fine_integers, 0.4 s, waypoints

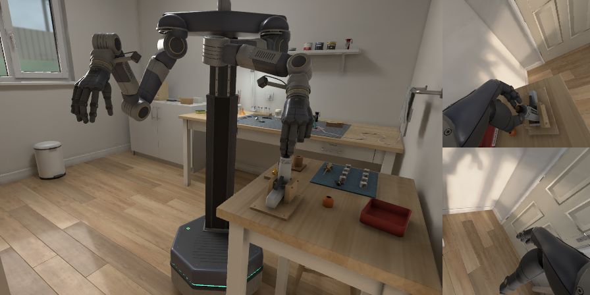R 473 -340 212, 0 0 -100, 100 0 0, 96, tips 15 -12 123, 21 106 124, 4 106 125, -13 107 122, -28 104 102. L 540 200 151, -1 0 -100, -98 20 1, 20, tips 15 -29 124, 24 -64 125, 6 -65 125, -10 -41 61, -22 -40 54. Base. Camera 1178 45 335, -96 -3 -28, -4 100 3
47274,-33961,21193,-22197,-22194,-13,9600,1495,-1202,12307,2111,10564,12424,395,10632,12533,-1254,10667,12163,-2815,10435,10223,54047,20007,15122,19809,-24352,-79,1976,1502,-2945,12415,2416,-6391,12513,609,-6451,12459,-997,-4103,6067,-2174,-4002,5445,0,0,0

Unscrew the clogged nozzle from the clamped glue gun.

47266,-33922,21192,-22180,-22190,-6,9600,1492,-1200,12307,2112,10562,12425,393,10631,12533,-1256,10666,12164,-2816,10434,10224,54085,19977,15071,10493,-29641,-26,2102,1532,-2945,12418,2415,-6398,12512,621,-6470,12457,-993,-3917,6507,-2152,-3912,5940,13,-8,0
